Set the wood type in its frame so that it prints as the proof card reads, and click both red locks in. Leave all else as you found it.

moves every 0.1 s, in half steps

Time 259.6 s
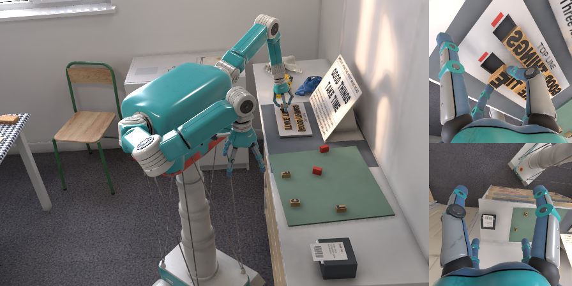C535 R515713523500600501563500578126t500427623i572500623m500572623r428500623e450685501 L578806761518598492598482500035t500523623i589500614m500475623r409500613e552689737

hold
hold
hold
hold
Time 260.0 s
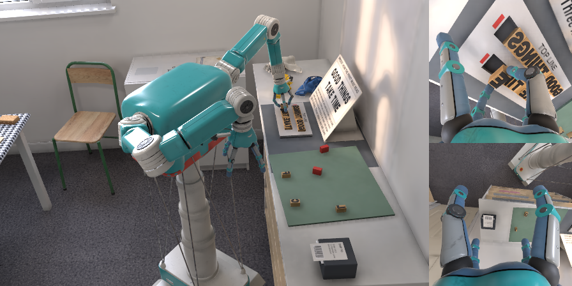C535 R515713523500600501563500578126t500427623i572500623m500572623r428500623e450685501 L578806761518598492598482500035t500523623i589500614m500475623r409500613e552689737

hold
L500508504
L501516507
L502518505
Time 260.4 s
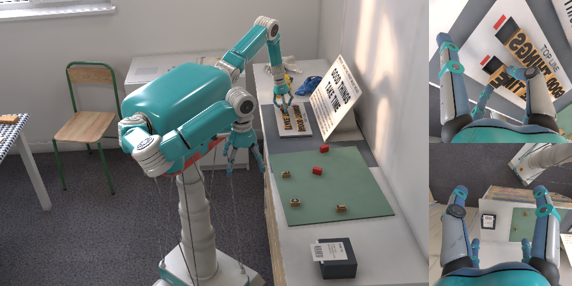C535 R515713523500600501563500578126t500427623i572500623m500572623r428500623e450685501 L578808762518598492598482500035t500523623i589500614m500475623r409500613e552691738

L501514503
L496508498
L494504500
L493502501501500503500
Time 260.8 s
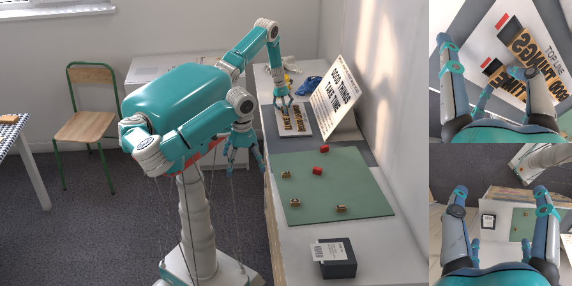C535 R515713523500600501563500578126t500427623i572500623m500572623r428500623e450685501 L577811762518598492598482500035t500523623i589500614m500475623r409500613e551693739

L496500500500500504500
L500500500499500513500
L502500501501500518500
L501500503501498513500
